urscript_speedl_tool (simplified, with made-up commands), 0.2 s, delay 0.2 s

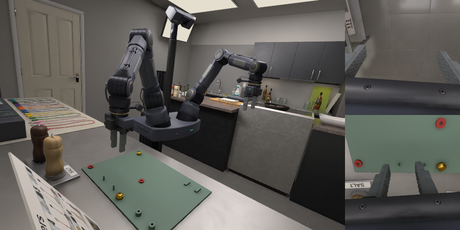R -173 293 588, -1 100 0, 81 1 -59, 38. L 462 152 964, 0 100 0, 71 0 71, 110. Base. Camera 1291, 3 25 97, 99 -11 0

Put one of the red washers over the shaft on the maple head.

right: speedl(in_tool([0.072, 0.152, 0.120, -0.04, 0.01, -0.08]), a=5)
right: rq_move(167)
left: speedl(in_tool([0.000, 0.002, 0.000, 0.00, 0.00, 0.00]), a=5)
left: rq_move(0)
set_base([0.000, 0.000, 0.00])
